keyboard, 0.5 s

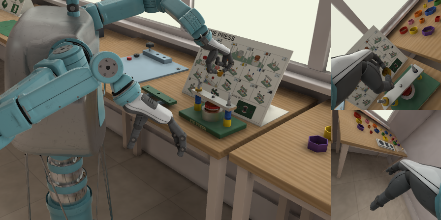R -17 488 795, 0 100 0, 99 0 -14, 96, tips 15 -12 123, 21 106 124, 4 106 125. L 201 516 1341, 4 100 -9, -90 0 -43, 12, tips 17 -28 106, 17 -65 108, 6 -45 62. Base. Camera 710, 1 44 90, 100 -1 0

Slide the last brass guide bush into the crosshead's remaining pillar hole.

L> d28 f19 s59 e3 x12
